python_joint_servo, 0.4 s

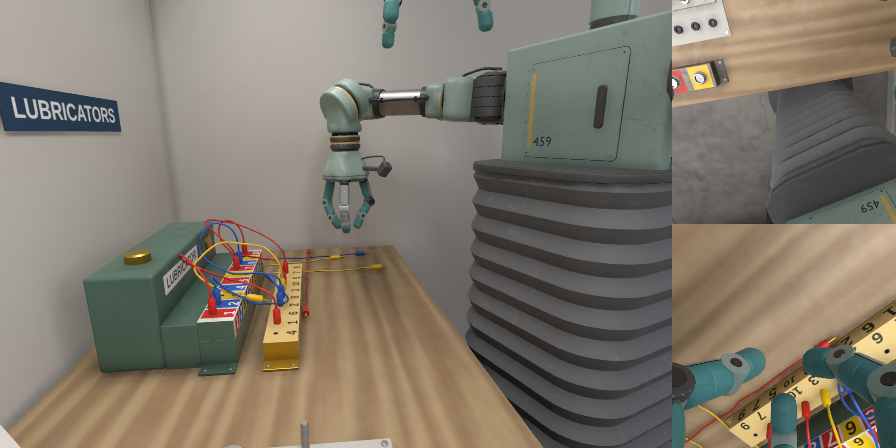R joints 93 59 -96 129 123 -105 103, 382 -265 199, 0 0 -100, 100 -1 0, 28, tips 0 -22 147, 19 11 147, -19 11 146. L joints 129 8 -84 85 -98 129 -53, 382 -22 518, 0 0 -100, 0 -100 0, 142, tips 0 82 147, 71 -41 147, -71 -41 147. Torso joints 478. Base. Camera 713 440 384, -39 -89 -23, -91 40 -3
right.servo_j([1.631, 1.033, -1.672, 2.252, 2.139, -1.830, 1.799])
right.gripper.move(0.028)
right.move_thumb(0.000, -0.022, 0.147)
right.move_index(0.019, 0.011, 0.147)
right.move_middle(-0.019, 0.011, 0.146)
left.servo_j([2.256, 0.148, -1.472, 1.489, -1.704, 2.248, -0.924])
left.gripper.move(0.142)
left.move_thumb(0.000, 0.082, 0.147)
left.move_index(0.071, -0.041, 0.147)
left.move_middle(-0.071, -0.041, 0.147)
torso.move(0.478)
base.move(0.000, 0.000, 0.000)

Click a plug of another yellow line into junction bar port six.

right.servo_j([1.569, 1.193, -1.729, 2.099, 2.276, -1.896, 1.587])
right.move_thumb(0.000, -0.023, 0.147)
right.move_middle(-0.019, 0.011, 0.147)
left.servo_j([2.255, 0.153, -1.475, 1.489, -1.705, 2.248, -0.929])
